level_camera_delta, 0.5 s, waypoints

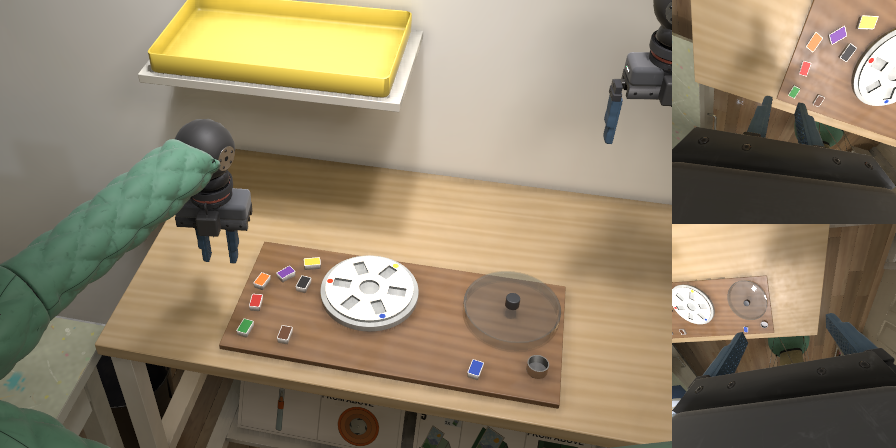R 433 713 967, 0 100 0, 100 0 -7, 110. L -210 931 964, -1 100 0, 99 1 -10, 33. Camera 1096, -2 67 74, 100 2 0

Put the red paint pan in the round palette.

R503499500500500500500 L543603527501502499500
